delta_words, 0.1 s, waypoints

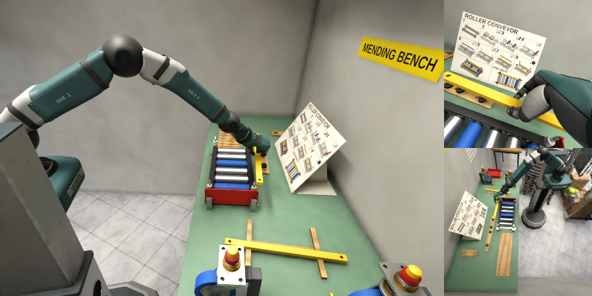R 158 489 769, 7 90 43, 99 0 -15, 9, tips 16 29 124, 16 62 126, 6 44 64. Base. Camera 654, 1 52 86, 100 -2 0

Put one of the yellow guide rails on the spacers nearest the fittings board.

R left 16 down 8 away 46 ccw 4 close 9t501507499i501493498m500500501 B500500500
